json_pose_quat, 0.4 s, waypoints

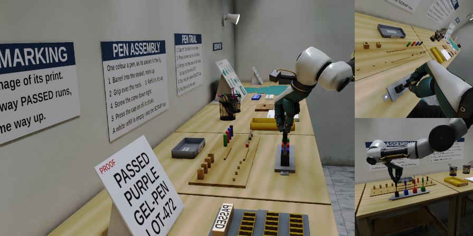R 548 -281 129, 0 0 -100, -41 -91 0, 2, tips 14 38 124, 23 55 126, 6 53 125, -10 43 56, -22 41 51. Base. Camera 1478 355 394, -62 -76 -20, -77 64 -5
{"arm": {"position": [0.548, -0.281, 0.129], "rotation": [0.001, 0.978, -0.207, -0.001], "gripper": 0.002, "thumb": [0.014, 0.038, 0.124], "index": [0.023, 0.055, 0.126], "middle": [0.006, 0.053, 0.125], "ring": [-0.010, 0.043, 0.056], "little": [-0.022, 0.041, 0.051]}, "base": [0.000, 0.000, 0.000]}

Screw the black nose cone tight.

{"arm": {"position": [0.549, -0.282, 0.129], "rotation": [0.001, 0.994, -0.113, -0.002], "gripper": 0.000, "thumb": [0.014, 0.037, 0.124], "index": [0.023, 0.054, 0.126], "middle": [0.006, 0.052, 0.125], "ring": [-0.010, 0.044, 0.056], "little": [-0.021, 0.042, 0.051]}}
